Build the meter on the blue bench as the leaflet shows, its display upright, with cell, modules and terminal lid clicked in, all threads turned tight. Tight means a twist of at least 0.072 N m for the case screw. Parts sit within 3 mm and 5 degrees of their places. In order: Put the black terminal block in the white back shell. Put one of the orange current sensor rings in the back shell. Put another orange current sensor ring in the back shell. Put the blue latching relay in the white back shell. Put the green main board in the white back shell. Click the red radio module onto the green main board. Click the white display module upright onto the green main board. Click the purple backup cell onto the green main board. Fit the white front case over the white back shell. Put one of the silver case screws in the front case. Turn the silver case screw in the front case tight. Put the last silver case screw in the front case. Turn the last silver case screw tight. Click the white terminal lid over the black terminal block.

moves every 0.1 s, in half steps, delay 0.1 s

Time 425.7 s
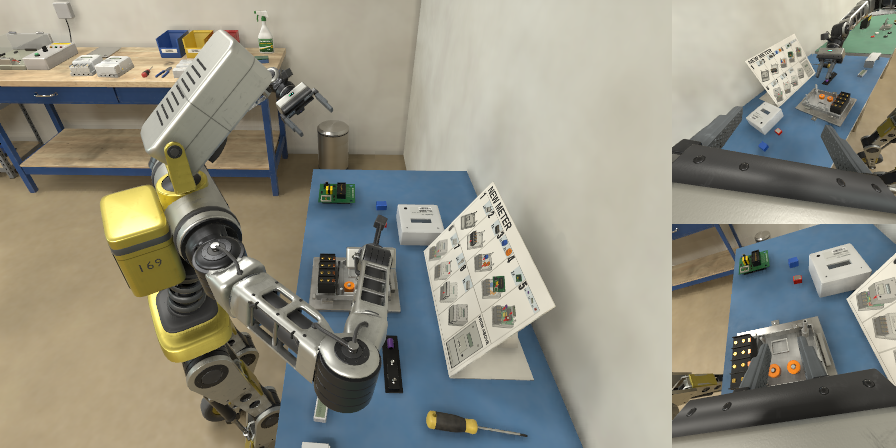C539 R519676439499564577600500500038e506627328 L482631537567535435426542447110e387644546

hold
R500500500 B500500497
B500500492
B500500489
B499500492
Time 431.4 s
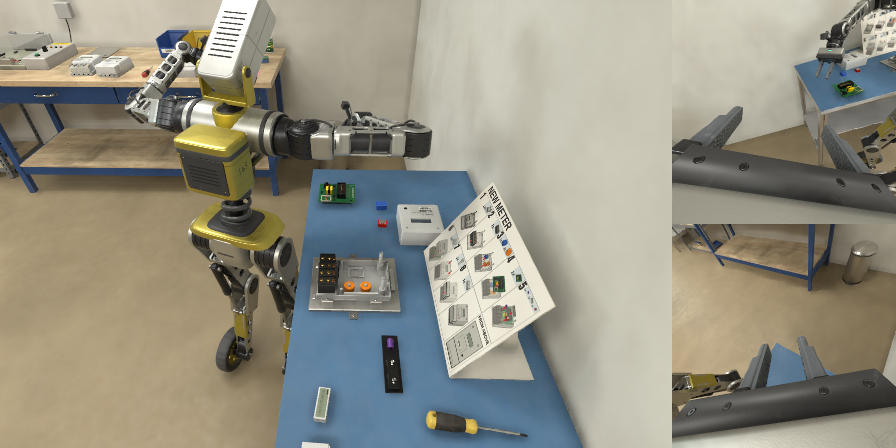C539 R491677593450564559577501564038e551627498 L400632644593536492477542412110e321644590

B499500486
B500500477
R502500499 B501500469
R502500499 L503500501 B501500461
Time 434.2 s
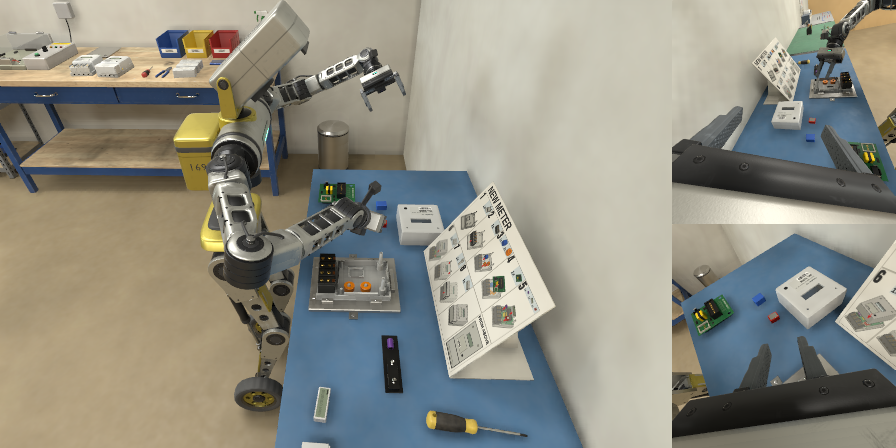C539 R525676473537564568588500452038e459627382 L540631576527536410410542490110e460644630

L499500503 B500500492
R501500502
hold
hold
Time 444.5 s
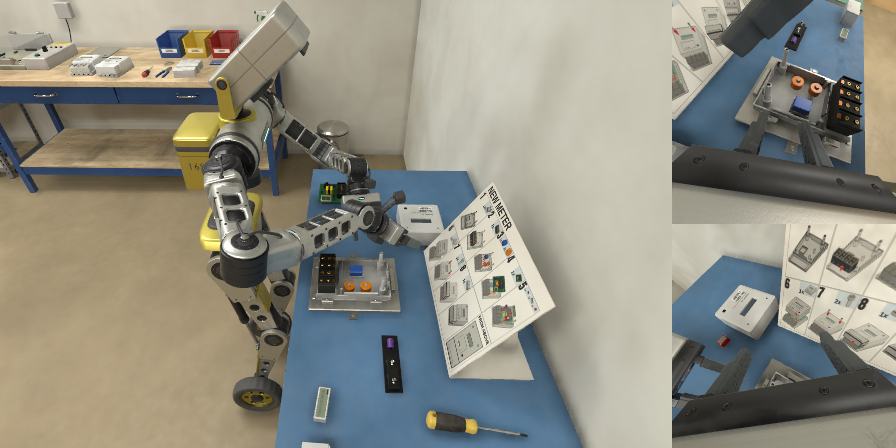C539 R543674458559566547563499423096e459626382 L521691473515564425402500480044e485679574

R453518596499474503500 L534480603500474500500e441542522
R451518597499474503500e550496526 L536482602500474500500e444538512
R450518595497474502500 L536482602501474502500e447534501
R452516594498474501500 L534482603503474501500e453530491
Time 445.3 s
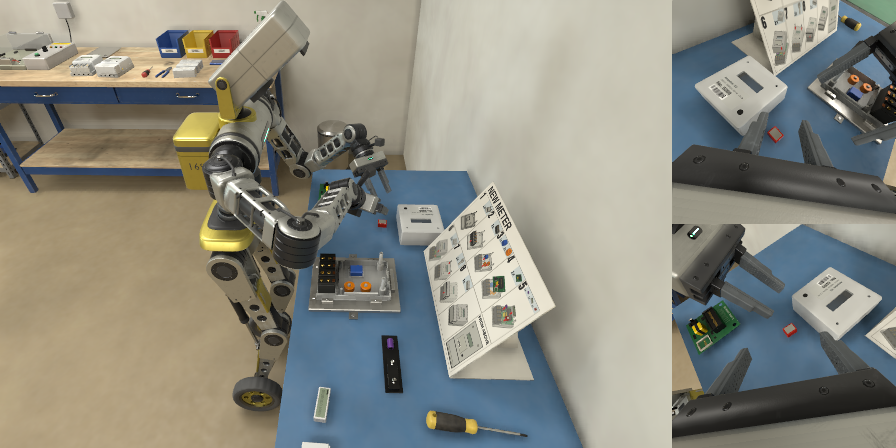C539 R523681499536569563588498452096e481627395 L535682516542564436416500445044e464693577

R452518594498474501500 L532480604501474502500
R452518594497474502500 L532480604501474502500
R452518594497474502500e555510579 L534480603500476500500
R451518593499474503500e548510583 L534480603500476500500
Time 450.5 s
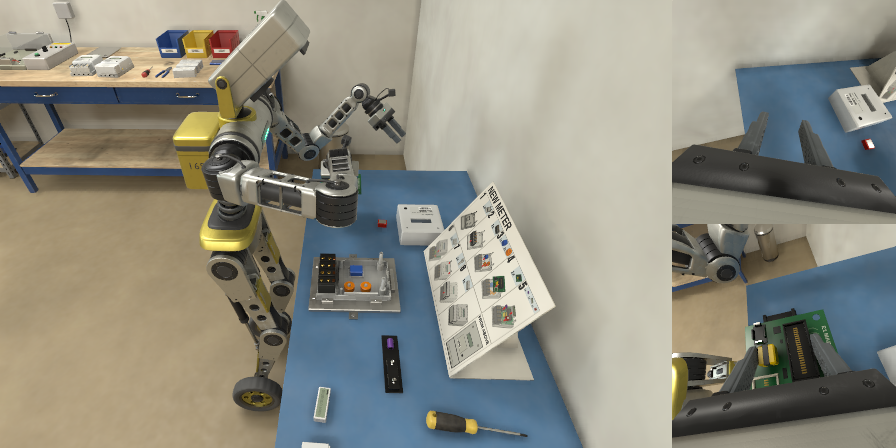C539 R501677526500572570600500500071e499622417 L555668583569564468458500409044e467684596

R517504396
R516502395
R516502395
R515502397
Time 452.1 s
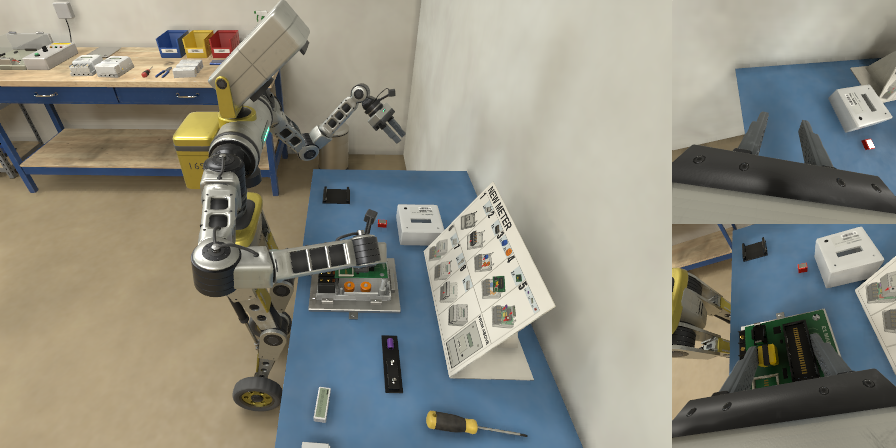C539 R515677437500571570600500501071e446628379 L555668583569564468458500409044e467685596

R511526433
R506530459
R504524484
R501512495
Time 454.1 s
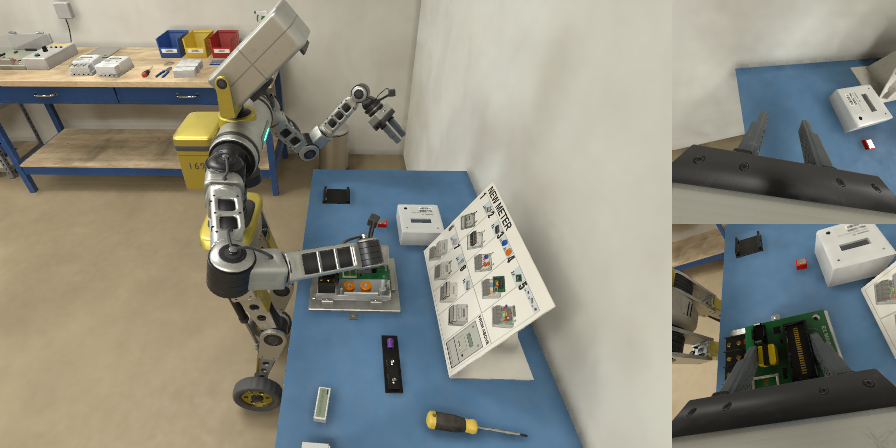C539 R516686447499572570600500501071e452631380 L555669583569564468458500409044e467685596

R500518500
R497518499
hold
hold
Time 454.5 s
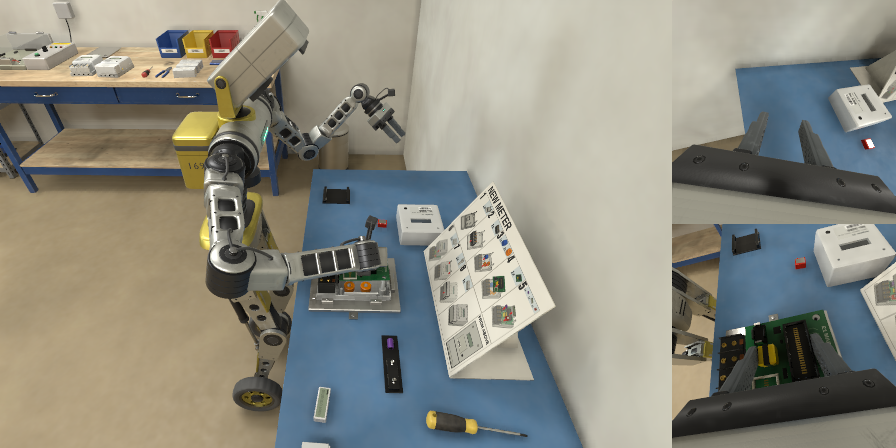C539 R517688447502572570600497501071e452631380 L555668583570564468458501409044e467684596

R499502498
R499490498
R499484498
R500482500
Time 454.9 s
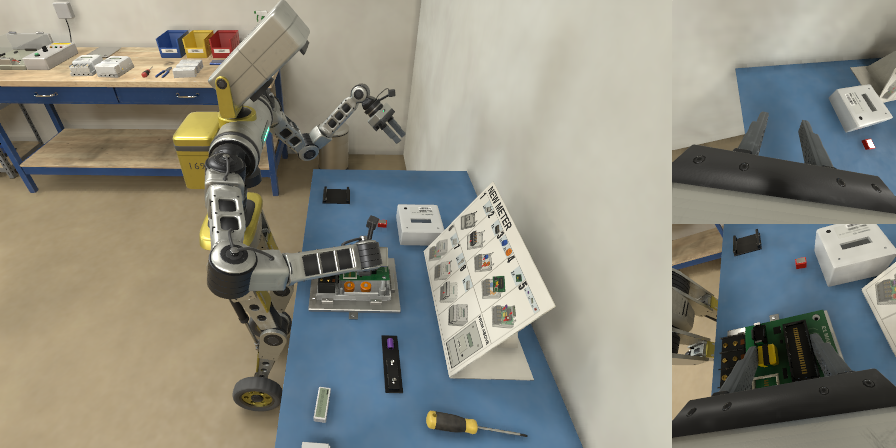C539 R517687447500572570600500501071e453631380 L555669583569564468458500409044e467685596

R500488500
R500494500
hold
hold
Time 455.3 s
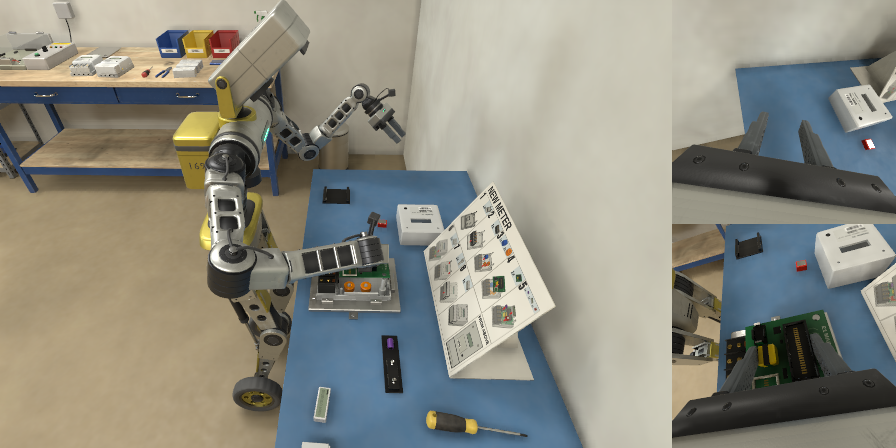C539 R517685447499572570600500501071e452631380 L555668583569564468458500409044e467685596

hold
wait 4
R500510500
R500522500500498500500
R502524499
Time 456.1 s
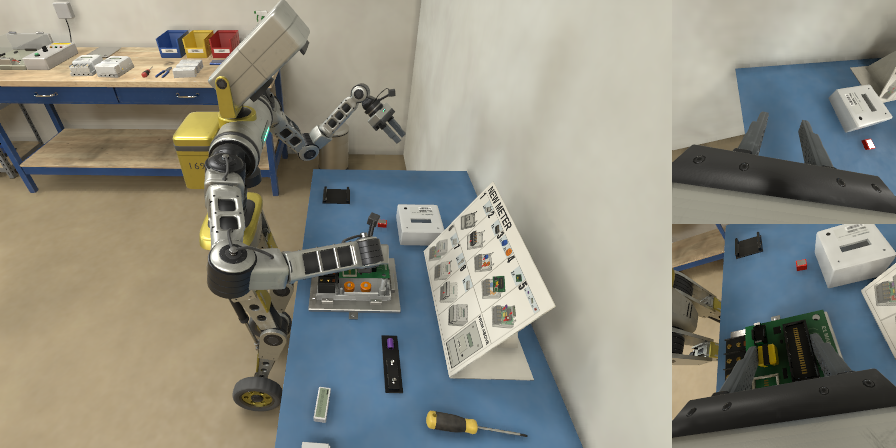C539 R516686447499572570600500501071e452631380 L555668583569564468458500409044e467685596

R502520499
R497518499
R497516499
hold
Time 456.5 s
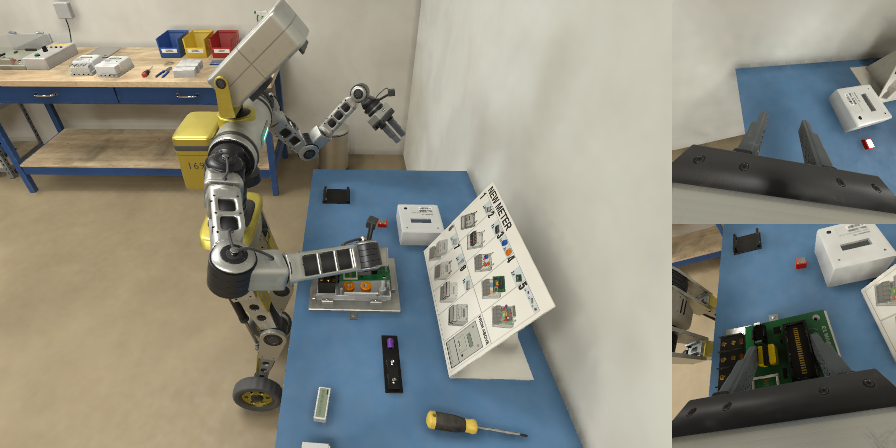C539 R517688447501572570600497502071e453631380 L555668583570564468458500409044e467684596

hold
R497502499
R497490499
R500482500
R501480502
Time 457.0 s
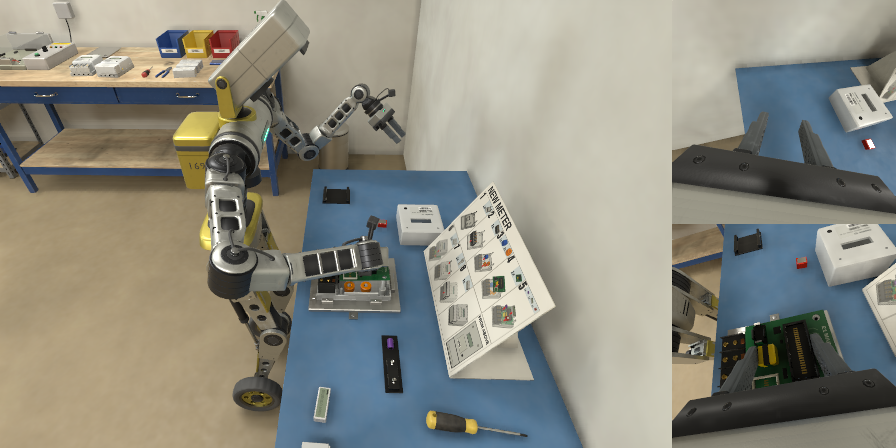C539 R517687447499572570600500502071e453631380 L555669583569564468458500409044e467685596

R500488500
R500494500
hold
hold
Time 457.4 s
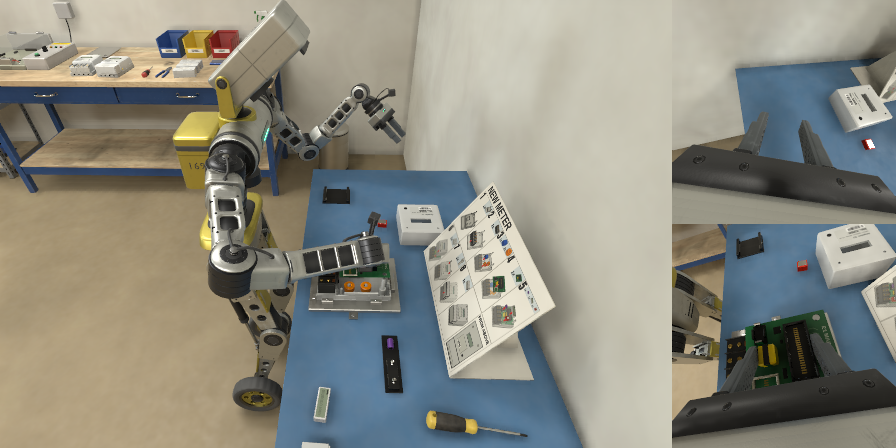C539 R517685447499572570600500502071e453631380 L555668583569564468458500409044e467685596

hold
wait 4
R499512498
R496524498
R497528499
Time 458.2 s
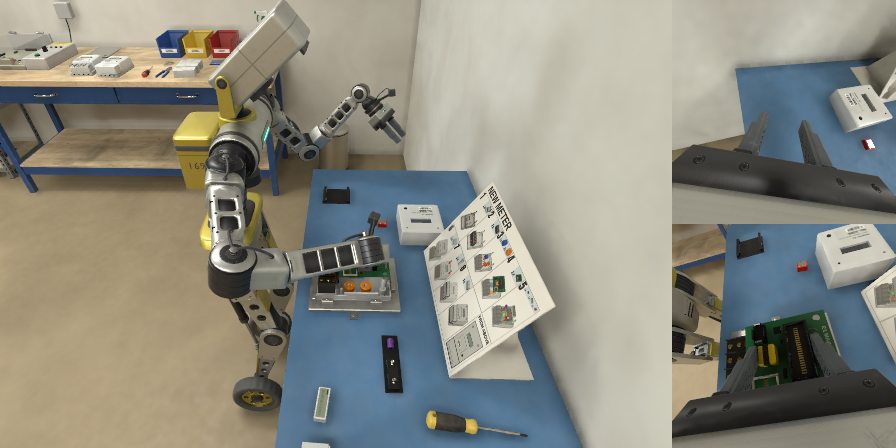C539 R517685447499572570600500501071e453631380 L555668583569564468458500409044e467685596

R500522500
hold
R498504501
hold
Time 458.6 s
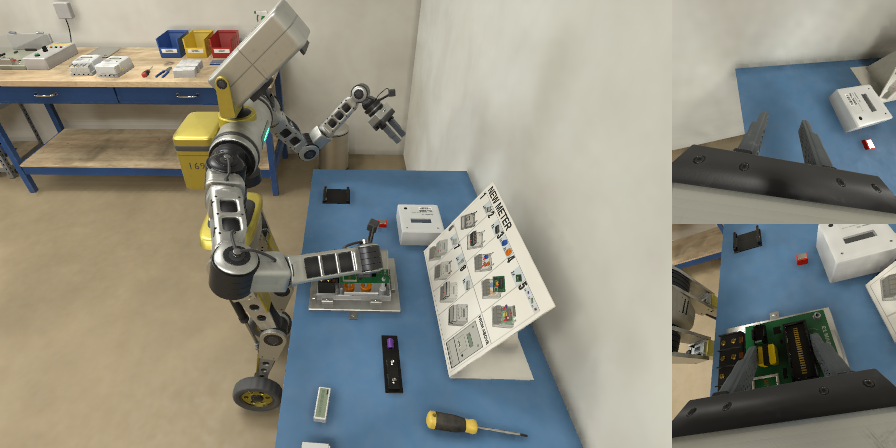C539 R516690447499572570600500501071e453632380 L555669583569564468458500409044e467685596

hold
R500516500
R500532500e511500503
R500538500
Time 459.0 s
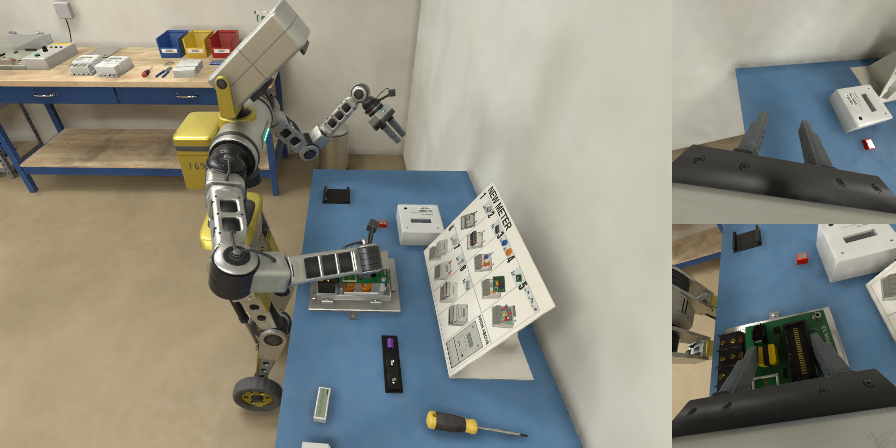C539 R516691447499572570600500501071e453632380 L555668583569564468458500409044e467685596

R500532500
R497522499
R500508500
hold
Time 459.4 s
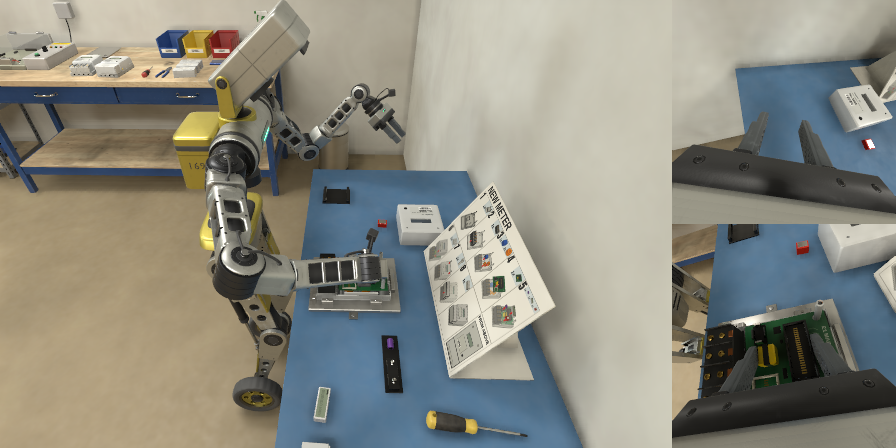C539 R516697447499572570600500501071e455633381 L555668583569564468458500409044e467685596

hold
R500500500500500500500
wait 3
R500500500500500500510
R500500500500500500509
hold
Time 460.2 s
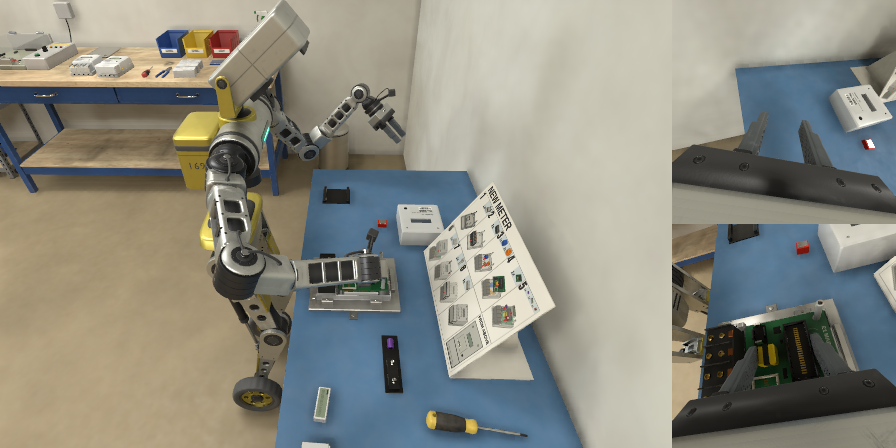C539 R516697447499572570600500501076e455633381 L555668583569564468458500409044e467685596

hold
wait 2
R500474500 L469500507500502500500
R501446502 L437500512500506500500
R503426512500504500500 L414500517500510500500
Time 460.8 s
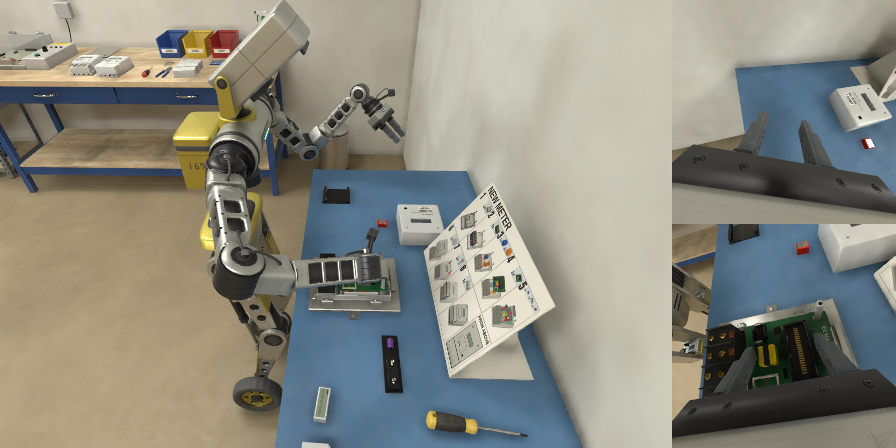C539 R516696447499572570600501501080e455633381 L553668583569564468457500410044e465685596

R509424527500506500500 L413500518500510500500
R520444556500506500500 L429502514500508500500
R526470582500508500500 L452502510498506501500
R532488595500510500500 L475502506
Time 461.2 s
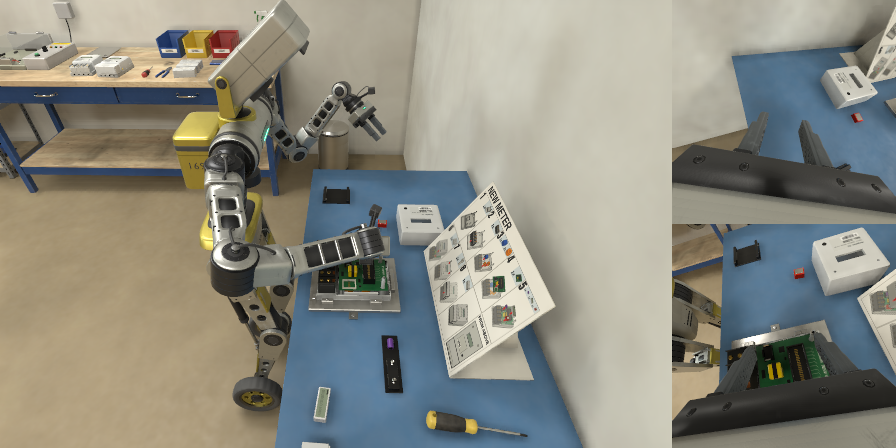C539 R518681453501572570600500498080e455630381 L536668587568564464452501412044e454689598

R532496595500510500500e566498528 L489500502
R530500596500508500500e569494533 L496500500501502502500
R532500595499508498500
R532500595499510498500
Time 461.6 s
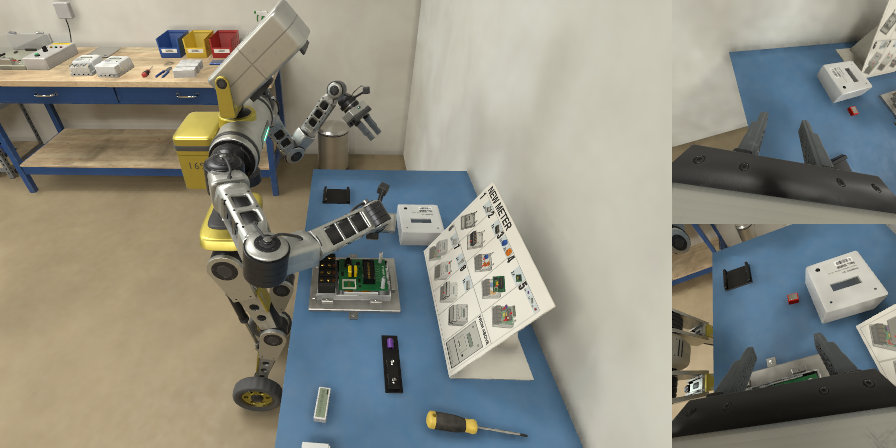C539 R525680474506572569600501491080e470630387 L532668587567564462450500413044e452689599

R532502595502510499500
R531512594502510499500
R530524589500510500500
R524546574500510500500e555504560
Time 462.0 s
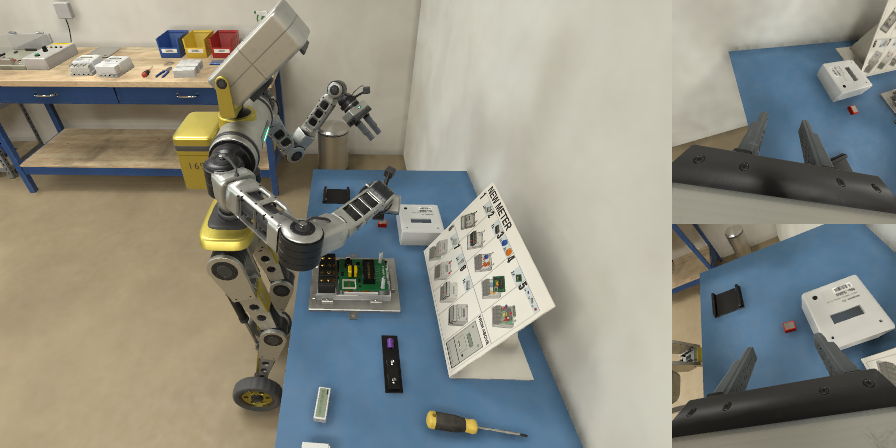C539 R532681494511572569599500484080e485630398 L532668587566565462450500413044e452689599

R520562556500510500500e539514549 Le497500502
R513560529
R503548510499504498500
R500534500
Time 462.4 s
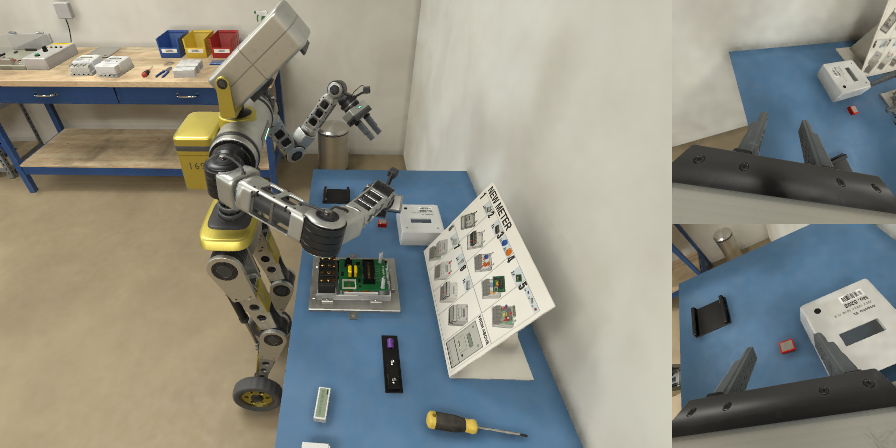C539 R536691507514572568598501479080e494633409 L533668587566565462450500413044e452689599

R502514499
hold
hold
hold
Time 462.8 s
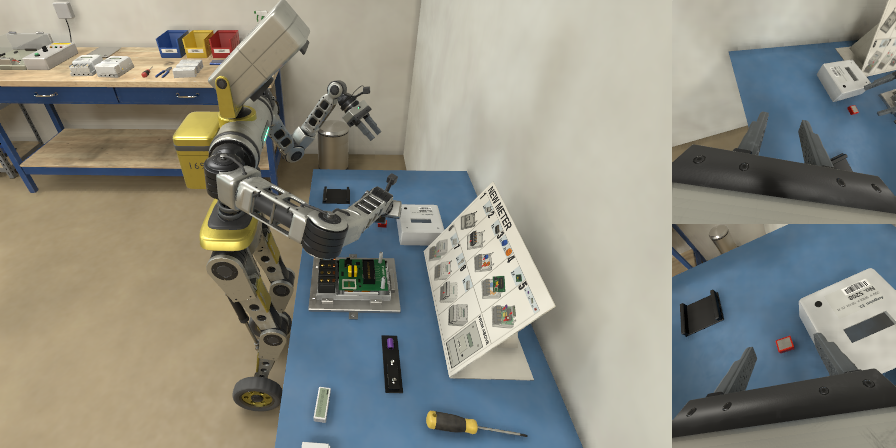C539 R536696507516572567597500478080e494635410 L533668587566565462450500413044e451689599

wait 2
R500518512502492499473
R500536523502486499500
R500546528501484502500
R503546524500486500500
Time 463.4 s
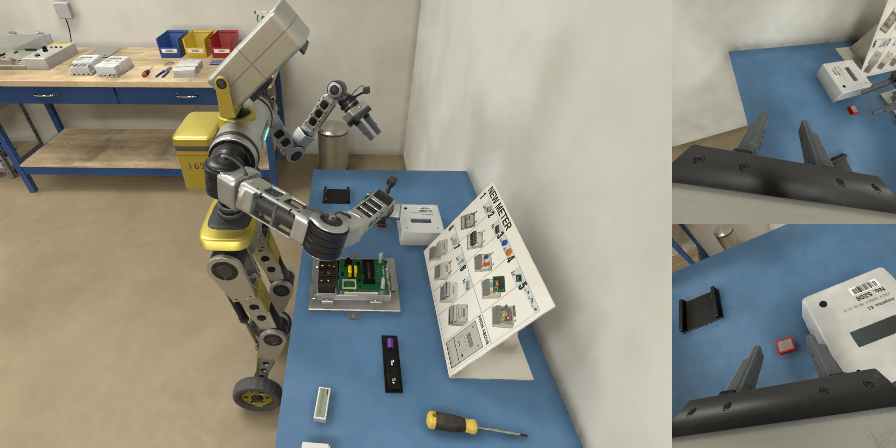C539 R536699509512572569599500483053e495638412 L533668587566565462450500413044e451689599

R500538516500492500500
R499528510
R500516504
R501508502
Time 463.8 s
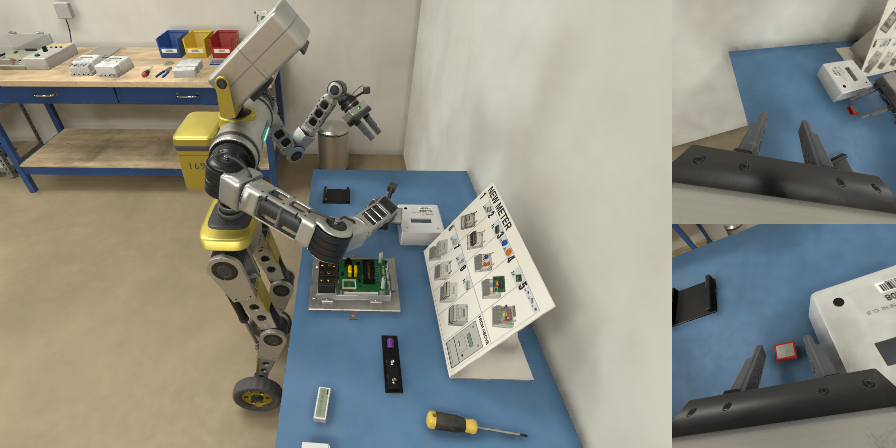C539 R536707513507572569599500489053e496644417 L533668587566565462450500413044e451689599

hold
hold
hold
R500500500500498500460
R500500500500498500460
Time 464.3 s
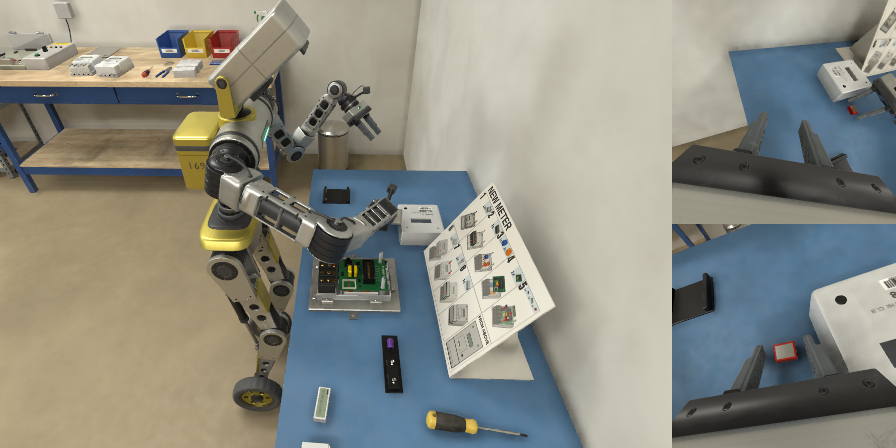C539 R536708513507572569599500489053e496645417 L533668587566565462450500413044e451689599

R500500500500500500460
R500500500500500500490
R500500500500500500490
R500500500500500500490
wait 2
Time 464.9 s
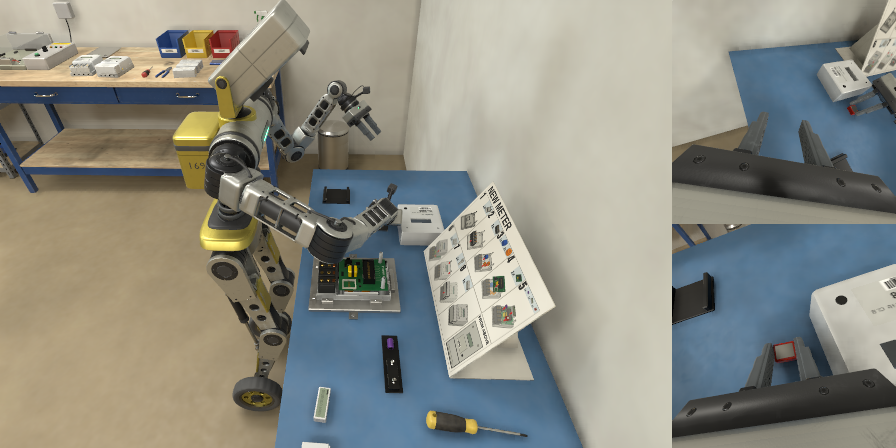C539 R536708513507572569599500490028e496645418 L533668587566565462450500413044e451689599

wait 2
R500470500
R500438500
R502412499
R498402497500498500500
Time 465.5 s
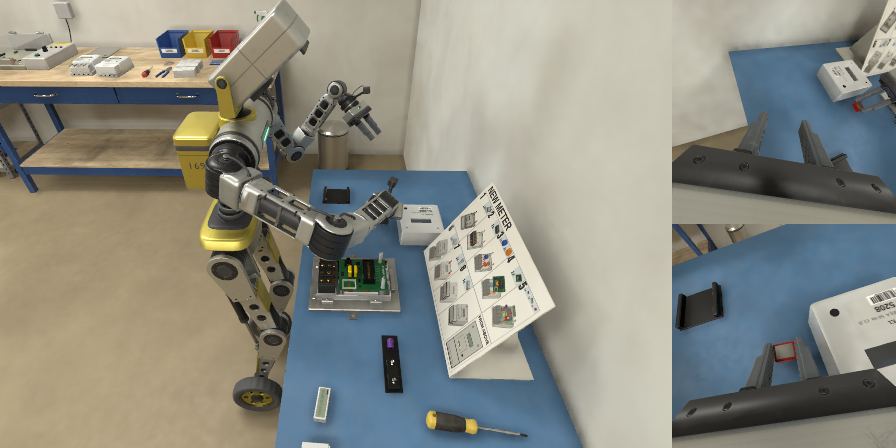C539 R536700513507572569599500490028e497642416 L533668587566565462450500413044e451689599

R491402477e489448469
R483414456500496500500e474454453
R475438431e458472439
R467466415501496502500e443488429
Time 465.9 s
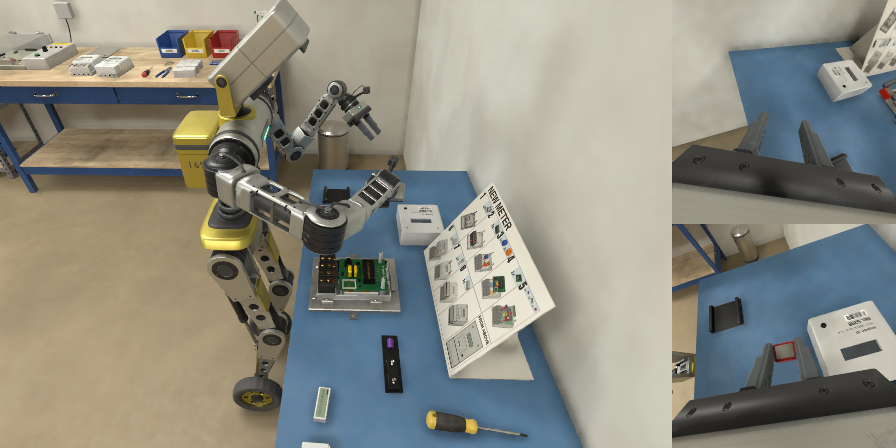C539 R534680507506572569600499491028e494631410 L532668587566565462450500413044e451688599

R464484405501496502500e432496426
R465494402500496500500
R464502401500496500500
R464502401498494501500
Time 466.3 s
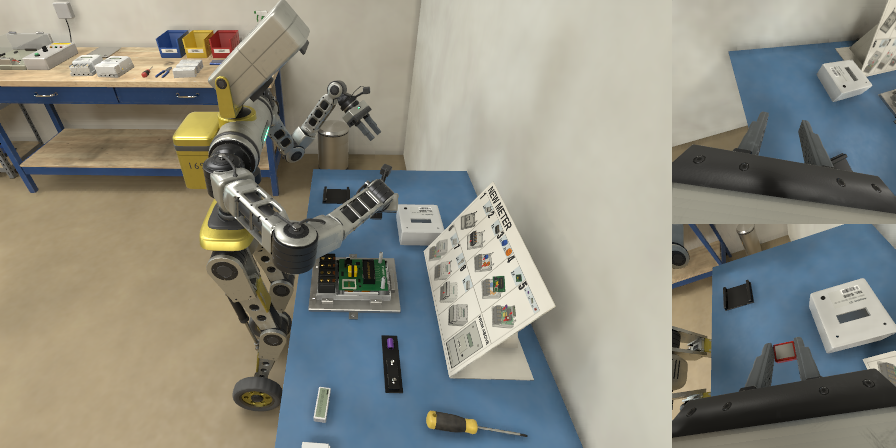C539 R526677487505572570600499493028e480629394 L533669587566565462450500413044e451689599

R464504401
R465502402501496502500
R464502401501496502500
R464502401500496500500
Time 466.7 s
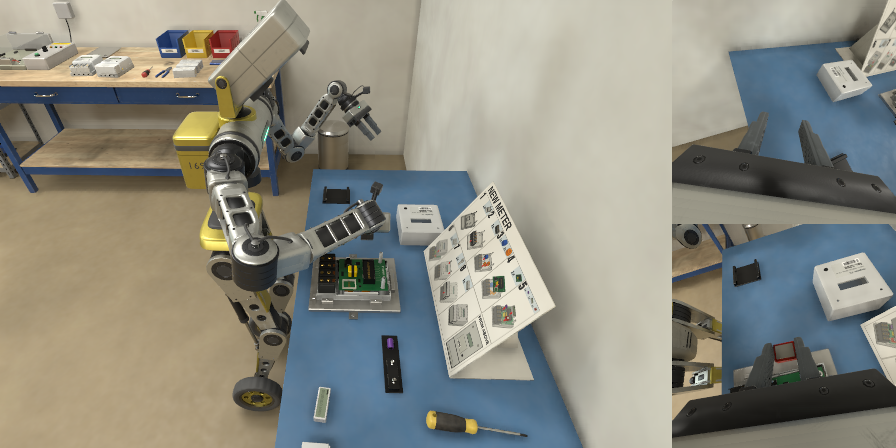C539 R519677465503571570600500496028e463630384 L533668587566565462450500413044e451689599

R465508402500496500500
R466516404498496501500
R469536414498496501500
R474554429
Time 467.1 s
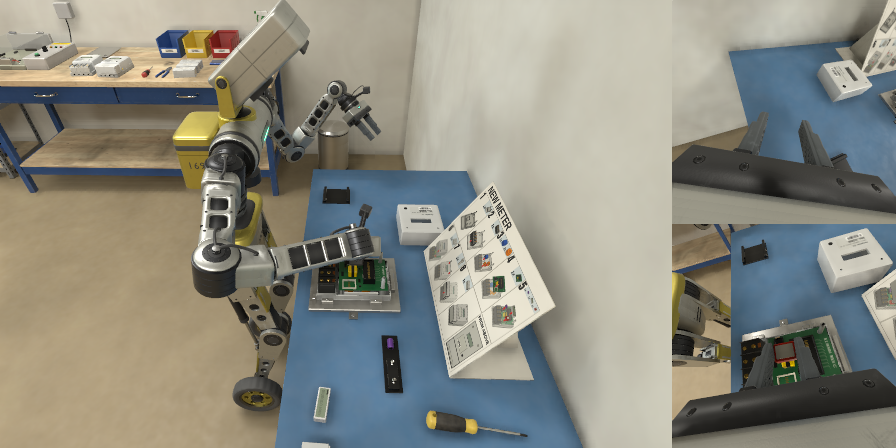C539 R511680445501572570600500499028e446629379 L533668587566565462450500413044e451689599

R483558456500498500500
R493550481
R500532496
R500516500
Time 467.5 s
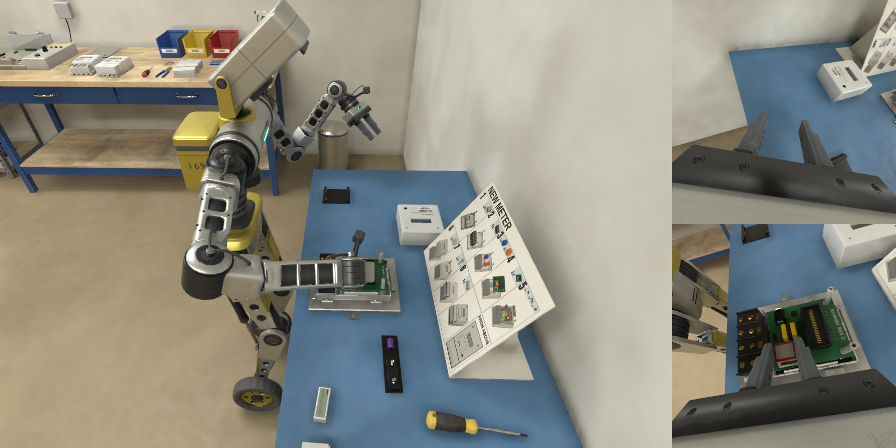C539 R508691437500571570600500500028e442629378 L533668587566565462450500413044e451689599

hold
hold
hold
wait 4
R500516500500498500500
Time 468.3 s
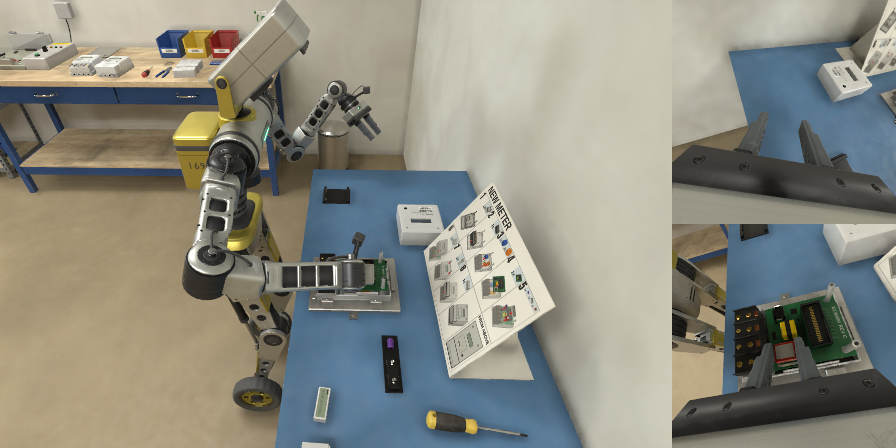C539 R508692437500572570600500500028e442630378 L533668587566565462450500413044e451689599

R502530499
R502530499
R500520500
R498510501
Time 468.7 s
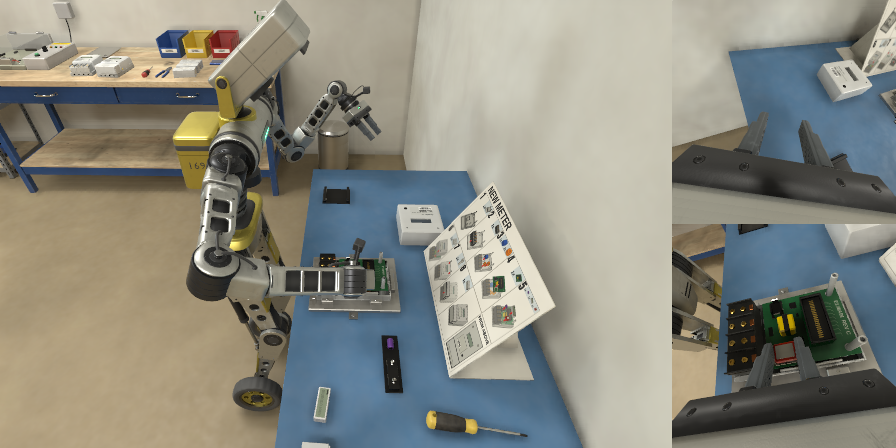C539 R508696437500571570600499501028e444631378 L533668587566565462450500413044e451689599

hold
R500508500499498503500
hold
hold
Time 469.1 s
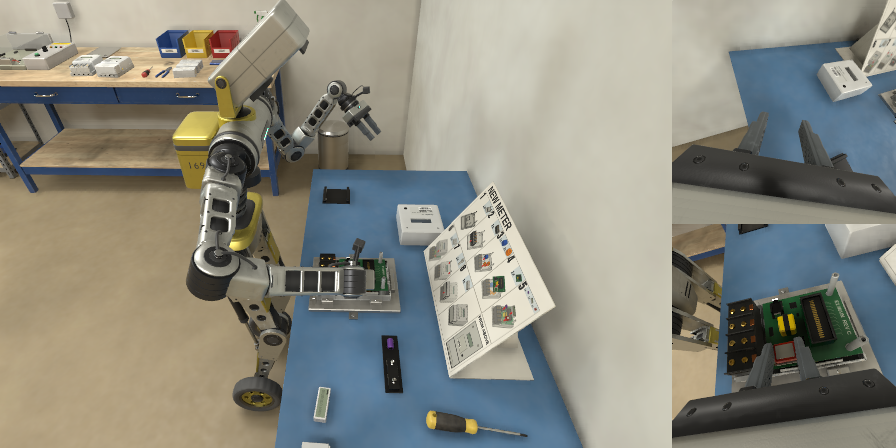C539 R508696437499571570600500502028e444631378 L532668587566565462450500413044e451689599

R500510500
R500512500
R500516500
R500520500
R500526500
R500530500
R500534500
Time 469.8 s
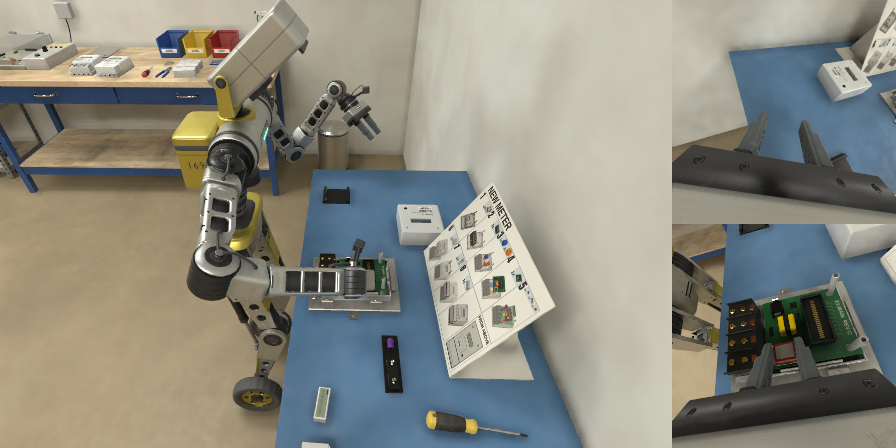C539 R508697437499571570600500502029e445631378 L532668587566564462450500413044e451689599

R499540498
R502502499498500501500
hold
hold
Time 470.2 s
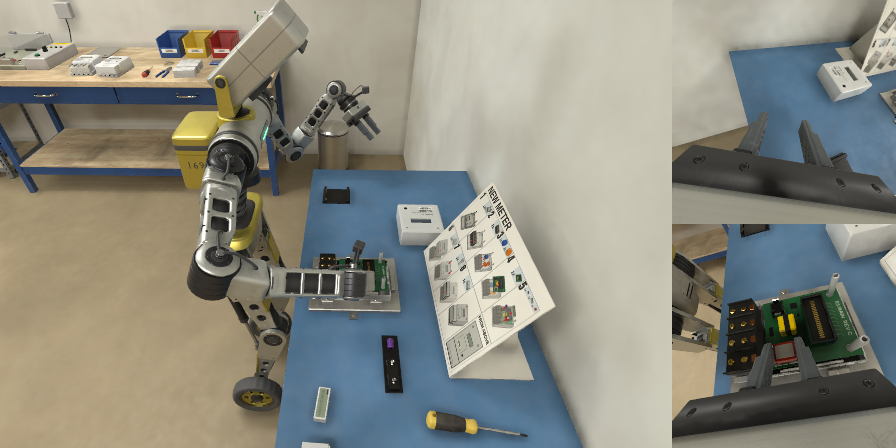C539 R508697436499570571600500502029e445631378 L532669588566564462450500413044e451689599

hold
hold
hold
R498504501497500499500
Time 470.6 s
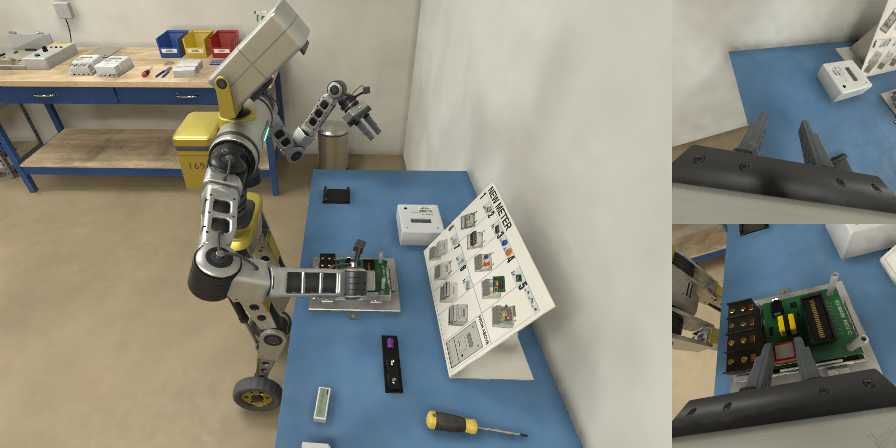C539 R508697437499571571600500502028e445631378 L533668587566565462450500413044e452689599

R497508499496500500500
R497514499496502500500
R497516499
R497518499
